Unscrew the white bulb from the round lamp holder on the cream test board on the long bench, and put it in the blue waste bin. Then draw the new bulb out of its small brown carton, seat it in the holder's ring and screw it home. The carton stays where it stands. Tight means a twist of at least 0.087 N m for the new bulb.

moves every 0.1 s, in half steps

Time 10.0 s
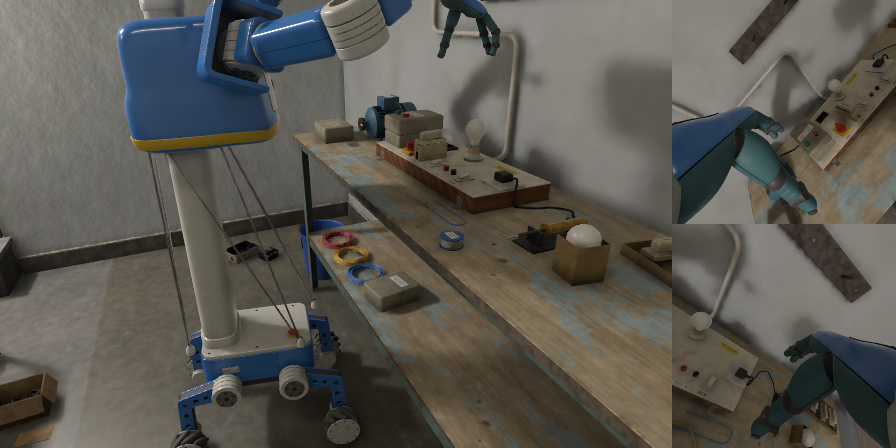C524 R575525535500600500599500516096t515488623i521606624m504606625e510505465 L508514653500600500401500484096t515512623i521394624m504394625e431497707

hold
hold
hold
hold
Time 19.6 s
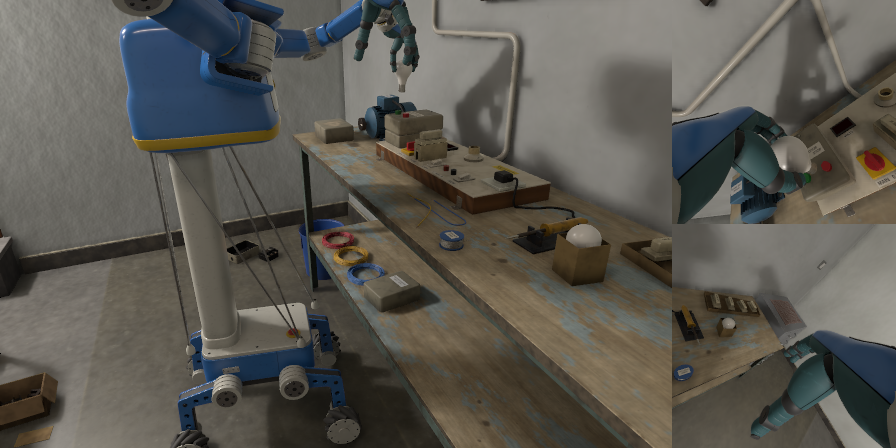C524 R520518461500600500570500428096t515488623i521606624m504606625e423482454 L552546657493600497410493456052t515486624i521419625m504419625e476526698

L417492589499500504500
L416492591499500504500
L416494591499500504500
L414494590499500504500
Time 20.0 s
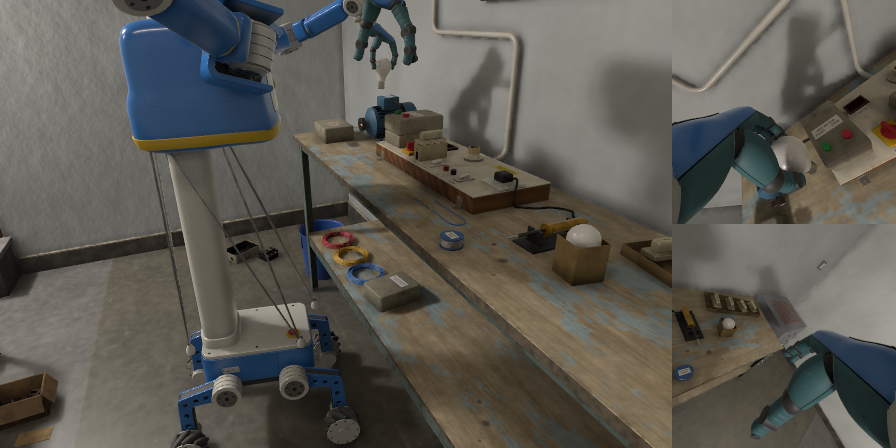C524 R521518461500600500570500428096t515488623i521606624m504606625e423482454 L536545674491600496411491456052t515486624i521419625m504419625e454521708

L415494589499500504500e363446521
L423492580e381460508
L429494571499500504500e409504503
L431496572499500504500e428546501
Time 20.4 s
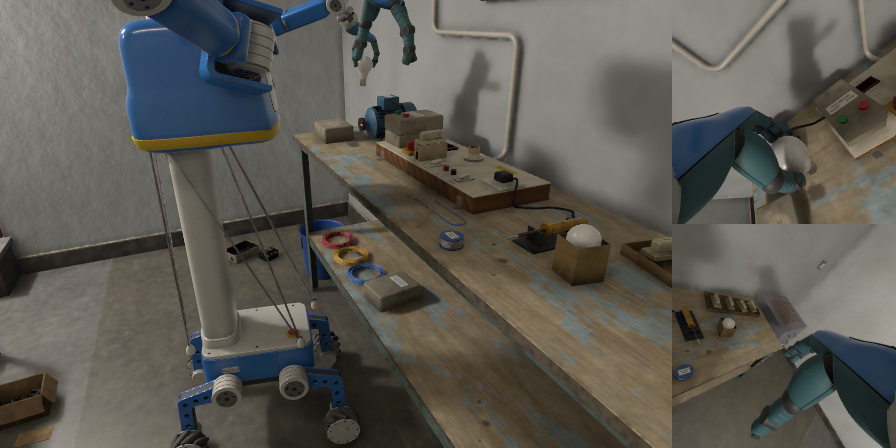C524 R520518461500600500570500428096t515488623i521606624m504606625e423482454 L522544689490599495410489457052t515486624i521419625m504419625e431514710

L425496581e427568497
L422494584499500504500e434562492
L425494581e441558490
L437494563
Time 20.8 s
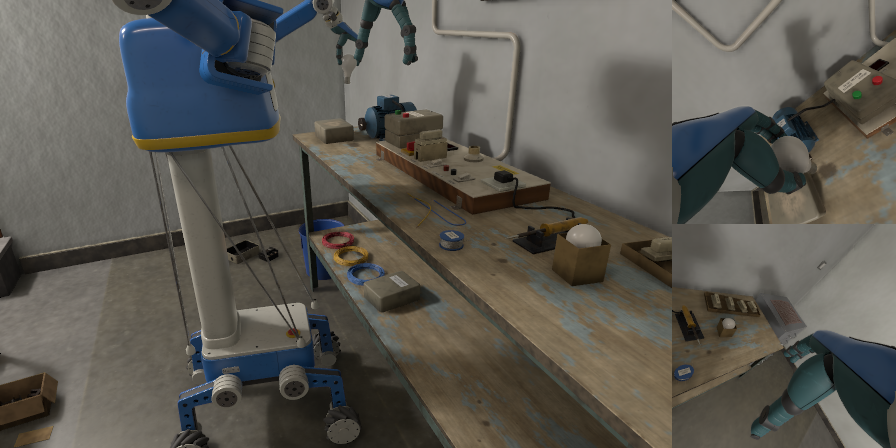C524 R520518461500600500570500428096t515488623i521606624m504606625e423482454 L508543704489599494410487457052t515486624i521419625m504419625e418526709

L457496543
L476496523
hold
L498498501500500502500
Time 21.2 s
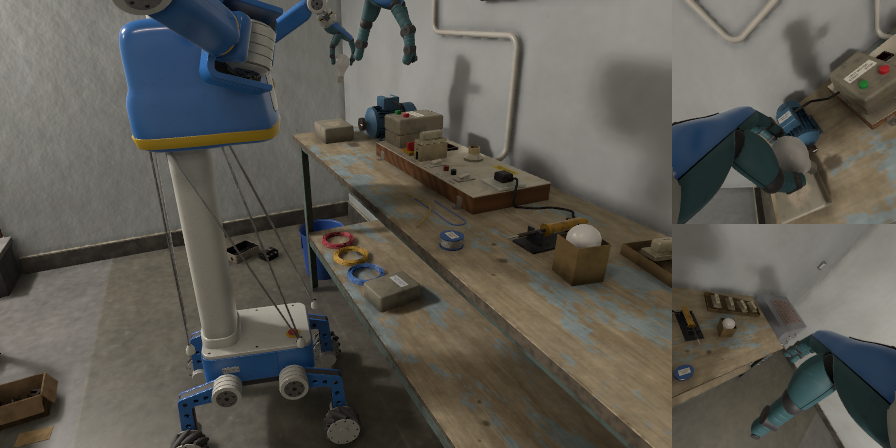C524 R520518461500600500570500428096t515488623i521606624m504606625e423482454 L504543709488599494411487457052t515486624i521419625m504419625e415531708

hold
hold
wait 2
L499496496
hold
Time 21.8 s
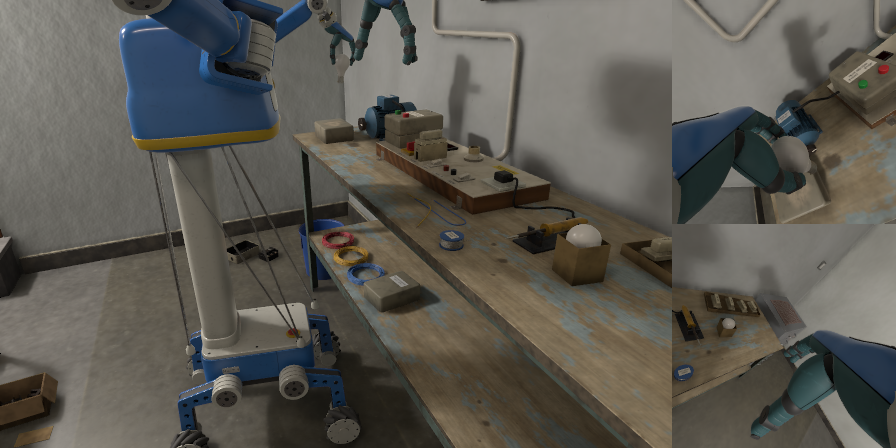C524 R520518461500600500570500428096t515488623i521606624m504606625e423482454 L504543708487599494411486457052t515486624i521419625m504419625e415531708

L499498496
hold
L499498498
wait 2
B499503499
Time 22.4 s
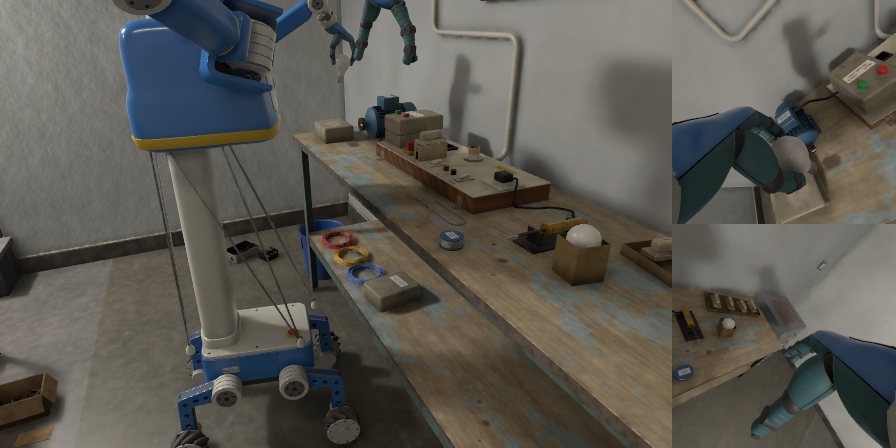C524 R520518461500600500570500428096t515488623i521606624m504606625e423482454 L504543708487599494411486457052t515486624i521419625m504419625e415531708

B497509498
B493517497
B490525496
B488532495
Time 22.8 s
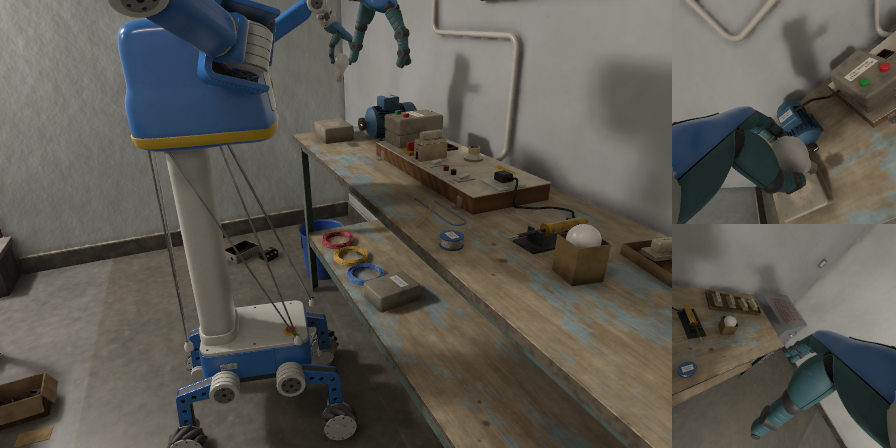C524 R517519464500600501569501428096t515488623i521606624m504606625e419482460 L502543711487599495410486458052t515486624i521419625m504419625e413531713

L493502513 B486539493
B483546492
B481551491
B479556490
